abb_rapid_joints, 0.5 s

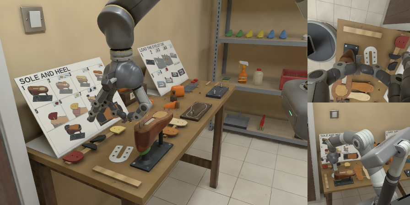R joints -21 32 -8 100 -13 58 2, 599 126 171, 0 -5 -100, 100 -9 0, 5, tips 0 -15 158, 30 106 171, 0 13 160, -30 107 171. Torso joints 780. Base. Camera 327 727 471, 28 -89 -36, -96 -29 -2
MoveAbsJ [-20.8,31.5,-8.2,99.7,-13.4,58.2,1.8], vmax, fine, tool0;
g_MoveTo 4.7;
Set_thumb [0.0,-15.5,158.1];
Set_index [30.3,105.8,171.3];
Set_middle [0.0,12.5,159.6];
Set_ring [-30.3,107.1,170.7];
Set_torso [779.7];
Set_base [0.0,0.0,0.0];

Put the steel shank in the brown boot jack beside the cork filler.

MoveAbsJ [-17.7,26.1,-10.8,110.7,-11.4,52.2,4.1], vmax, fine, tool0;
g_MoveTo 0.3;
Set_thumb [0.0,-13.4,156.4];
Set_index [30.3,103.2,172.4];
Set_middle [0.0,8.8,157.3];
Set_ring [-30.3,102.6,172.2];
Set_base [0.2,0.0,0.0];
